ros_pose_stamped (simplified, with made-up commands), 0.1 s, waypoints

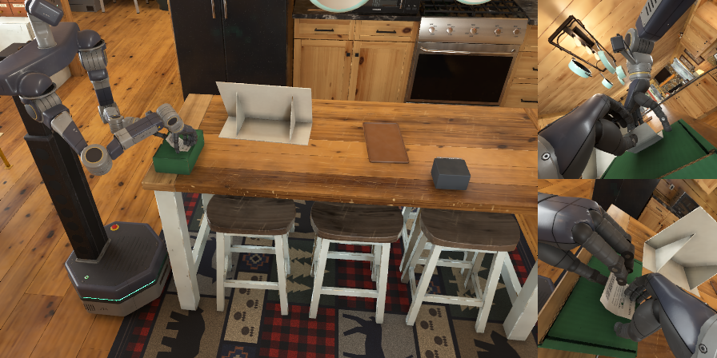R 489 -39 94, -8 -5 -100, 23 97 -7, 52, tips 14 14 125, 21 83 125, 4 78 124, -13 81 122, -28 83 109. L 434 -13 137, 85 -2 -53, -53 1 -85, 20, tips 15 -29 125, 21 -64 125, 4 -64 125, -13 -65 121, -28 -67 109. Base. Camera 1077 -1553 1170, -11 77 -62, 99 13 -2
right_pose: {position: {x: 0.4885, y: -0.0390, z: 0.0936}, orientation: {x: -0.118, y: -0.992, z: 0.028, w: 0.039}}
right_gripper: {position: 0.0518}
right_thumb: {thumb_x: 0.0144, thumb_y: 0.0135, thumb_z: 0.1245}
right_index: {index_x: 0.0214, index_y: 0.0830, index_z: 0.1254}
right_middle: {middle_x: 0.0042, middle_y: 0.0776, middle_z: 0.1242}
right_ring: {ring_x: -0.0127, ring_y: 0.0810, ring_z: 0.1217}
right_little: {little_x: -0.0279, little_y: 0.0828, little_z: 0.1093}
left_pose: {position: {x: 0.4341, y: -0.0131, z: 0.1373}, orientation: {x: -0.612, y: 0.626, z: -0.347, w: 0.336}}
left_gripper: {position: 0.0202}
left_thumb: {thumb_x: 0.0153, thumb_y: -0.0292, thumb_z: 0.1246}
left_index: {index_x: 0.0211, index_y: -0.0644, index_z: 0.1253}
left_middle: {middle_x: 0.0040, middle_y: -0.0643, middle_z: 0.1252}
left_ring: {ring_x: -0.0127, ring_y: -0.0646, ring_z: 0.1213}
left_little: {little_x: -0.0276, little_y: -0.0667, little_z: 0.1090}
base: {forward: 0.0000, left: 0.0000, turn_left: 0.000}

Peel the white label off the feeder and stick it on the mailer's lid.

right_pose: {position: {x: 0.4872, y: -0.0415, z: 0.0801}, orientation: {x: -0.121, y: -0.990, z: 0.047, w: 0.049}}
right_gripper: {position: 0.0604}
right_thumb: {thumb_x: 0.0146, thumb_y: 0.0134, thumb_z: 0.1245}
right_index: {index_x: 0.0214, index_y: 0.0800, index_z: 0.1254}
right_middle: {middle_x: 0.0031, middle_y: 0.0956, middle_z: 0.1291}
right_ring: {ring_x: -0.0127, ring_y: 0.0816, ring_z: 0.1217}
right_little: {little_x: -0.0275, little_y: 0.0837, little_z: 0.1093}
left_pose: {position: {x: 0.4355, y: -0.0127, z: 0.1370}, orientation: {x: -0.613, y: 0.626, z: -0.346, w: 0.336}}
left_gripper: {position: 0.0209}
left_thumb: {thumb_x: 0.0153, thumb_y: -0.0293, thumb_z: 0.1246}
left_index: {index_x: 0.0210, index_y: -0.0643, index_z: 0.1253}
left_ring: {ring_x: -0.0127, ring_y: -0.0647, ring_z: 0.1213}
left_little: {little_x: -0.0280, little_y: -0.0670, little_z: 0.1090}
base: {forward: 0.0001, left: -0.0005, turn_left: 0.000}
